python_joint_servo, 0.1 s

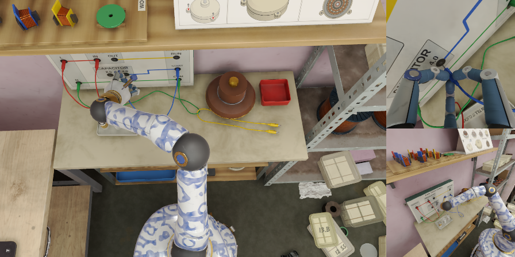R joints 18 40 64 96 88 -61 77, 666 161 103, 73 -18 -66, -69 -13 -72, 9, tips 0 -11 132, 12 6 132, -12 6 132. Torso joints 477. Base. Camera 55 -16 1129, 36 -4 -93, -13 -99 -1
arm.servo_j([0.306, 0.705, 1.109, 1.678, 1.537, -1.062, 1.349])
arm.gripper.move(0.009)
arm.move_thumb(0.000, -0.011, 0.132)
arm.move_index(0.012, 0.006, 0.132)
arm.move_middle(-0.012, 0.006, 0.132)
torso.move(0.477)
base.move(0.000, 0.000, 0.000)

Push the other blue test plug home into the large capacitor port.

arm.servo_j([0.309, 0.705, 1.110, 1.676, 1.538, -1.061, 1.345])
arm.gripper.move(0.000)
arm.move_thumb(0.000, -0.010, 0.131)
arm.move_index(-0.001, 0.004, 0.123)
arm.move_middle(0.002, 0.003, 0.122)
